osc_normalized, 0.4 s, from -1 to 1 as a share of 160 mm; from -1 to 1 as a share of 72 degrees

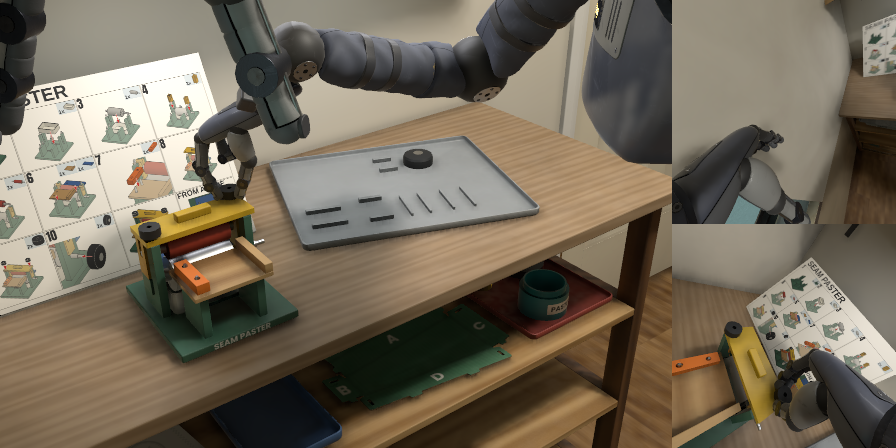R 560 -194 150, 1 1 -100, 97 -23 0, 16, tips 13 32 123, 24 59 125, 7 67 126, -11 43 56, -22 42 51. L 398 464 514, 0 0 -100, -100 0 0, 96, tips 15 12 123, 21 -106 124, 4 -106 125, -13 -107 122, -28 -104 102. Base. Camera 282 738 619, 12 -87 -48, -99 -12 -4

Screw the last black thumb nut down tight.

[0.004, -0.014, 0.004, -0.006, 0.006, -0.124, 0.97, 0.003, 0.012, -0.009, -0.001, -0.007, -0.001, -0.001, -0.004, -0.006, 0.000, 0.000, 0.000, 0.000, 0.000, 0.000, 0.000, 0.000, 0.000, 0.000, 0.000, 0.000, -1.00, 0.000, 0.000, 0.000, 0.000, 0.000, 0.000, 0.000, 0.000, 0.000, 0.000, 0.000, 0.000, 0.000, 0.000, 0.000, 0.000, 0.000, 0.001]
